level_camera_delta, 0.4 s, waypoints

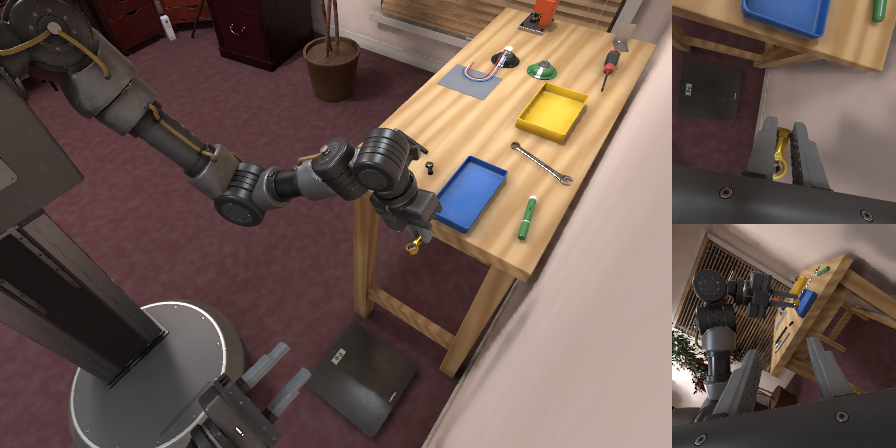R -92 576 190, 67 -1 74, 51 73 -45, 45. L 133 601 438, 40 91 0, 72 -32 -61, 15. Camera 683, -4 79 61, 100 5 0

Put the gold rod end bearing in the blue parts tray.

R500500500500500500500 L590520592522496519486
